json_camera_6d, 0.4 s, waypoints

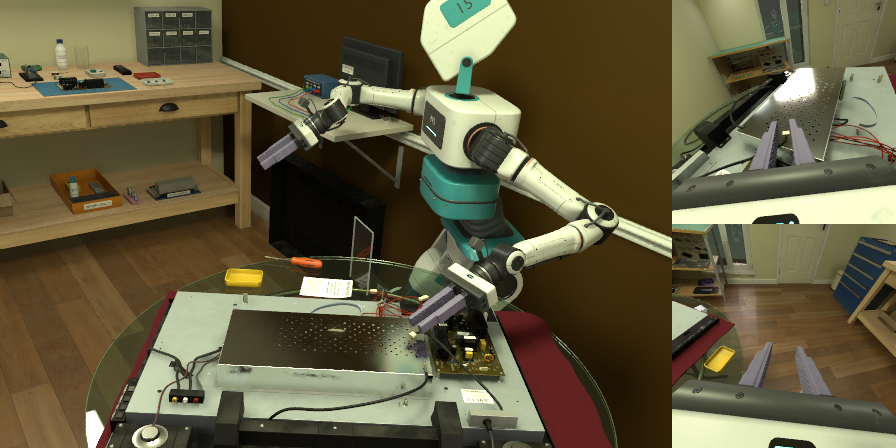R -214 -185 1857, -82 58 1, -28 -41 87, 44. L 178 210 1333, -81 51 -30, -51 -35 79, 21. Base. Camera 888, 6 -91 -42
{"right": {"position": [-0.214, -0.185, 1.857], "rotation": [-0.501, -0.706, -0.501, -0.284, -0.412, 0.866], "gripper": 0.044}, "left": {"position": [0.178, 0.210, 1.333], "rotation": [-0.296, -0.787, -0.541, -0.510, -0.348, 0.786], "gripper": 0.021}, "base": [0.000, 0.000, 0.000]}

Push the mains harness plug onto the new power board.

{"right": {"position": [-0.214, -0.185, 1.857], "rotation": [-0.501, -0.706, -0.501, -0.284, -0.412, 0.866], "gripper": 0.044}, "left": {"position": [0.173, 0.224, 1.337], "rotation": [-0.248, -0.826, -0.505, -0.507, -0.334, 0.795], "gripper": 0.021}, "base": [0.000, 0.000, 0.000]}
